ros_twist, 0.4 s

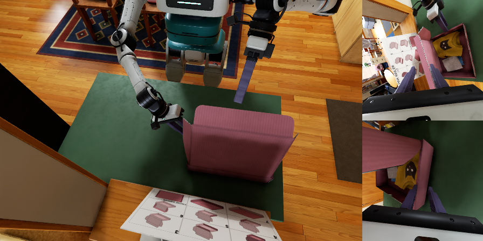R 594 79 74, 1 56 -83, 3 -83 -56, 37. L 596 246 386, 62 -10 -78, -76 13 -63, 50. Base. Camera 986 180 903, -46 -15 -87, -22 97 -5

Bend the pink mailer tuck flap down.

right_twist: {linear: {x: 0.000, y: 0.000, z: 0.000}, angular: {x: 0.00, y: 0.00, z: 0.00}}
right_gripper: {position: 0.036}
left_twist: {linear: {x: 0.011, y: 0.093, z: 0.008}, angular: {x: -0.01, y: 0.02, z: -0.24}}
left_gripper: {position: 0.053}
cmd_vel: {linear: {x: 0.000, y: 0.000}, angular: {z: 0.000}}
